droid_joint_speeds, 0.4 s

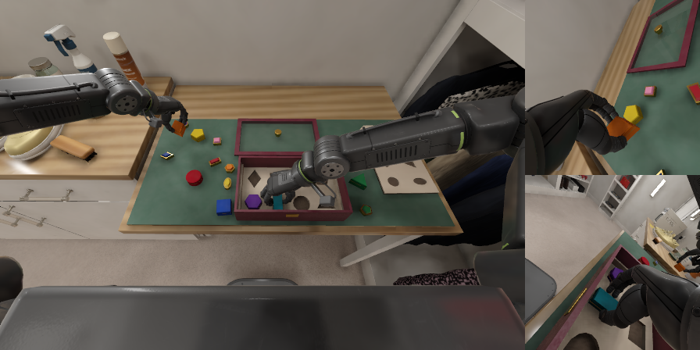R joints 98 41 -125 125 84 -27 -8, 354 -43 44, -2 -1 -100, 1 100 -1, 28, tips 12 20 105, 20 61 105, 6 61 105, -9 36 47, -18 35 43. L joints 106 57 -122 100 76 -35 18, 580 262 110, 8 12 -99, -85 52 -1, 29, tips 13 -17 104, 19 -59 105, 5 -59 105, -9 -35 47, -18 -35 43. Torso joints 743. Base. Head 0 57. Camera 124 1 539, 54 0 -84, 0 -100 0

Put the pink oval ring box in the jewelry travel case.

[0.33, 0.45, 0.09, 0.26, -0.32, -0.26, 0.81, 0.45, 0.000, -0.020, 0.000, 0.000, 0.019, 0.000, 0.000, 0.018, 0.000, 0.001, -0.005, 0.012, -0.001, -0.001, 0.011, 0.04, -0.16, 0.06, 0.52, -0.33, -0.12, 0.43, 0.83, 0.000, 0.000, 0.000, 0.000, 0.000, 0.000, 0.000, 0.000, 0.000, 0.000, 0.000, 0.000, 0.000, 0.000, 0.000, -0.001, 0.000, 0.000, 0.000, 0.00, 0.00]
